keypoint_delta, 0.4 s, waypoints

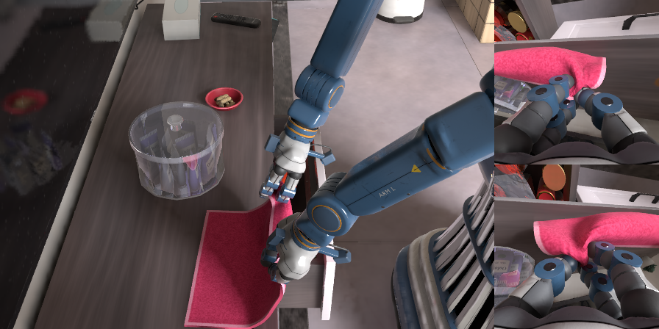R 31 781 849, -39 89 -24, 8 -22 -97, 0, tips 0 -5 116, 15 20 117, -17 11 121. L 29 780 650, -38 89 24, -11 22 -97, 0, tips 0 7 116, 17 -12 121, -16 -7 119. Camera 1345, -2 65 76, 100 3 0

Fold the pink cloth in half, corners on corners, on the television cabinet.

R445513502516509516512510515t500505497i500499499m502495498 L436511509517507498520506506t500495497i498506497m500501499
